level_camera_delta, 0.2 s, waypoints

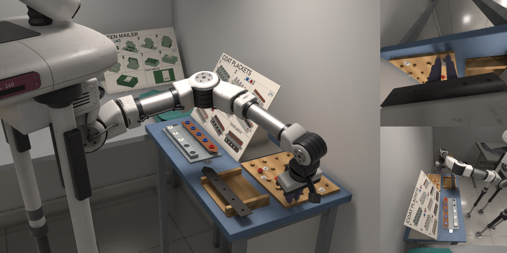R 285 709 930, 0 93 38, -91 16 -38, 13. Camera 741, 0 46 89, 100 1 0

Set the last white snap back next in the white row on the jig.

R500501500500500500487
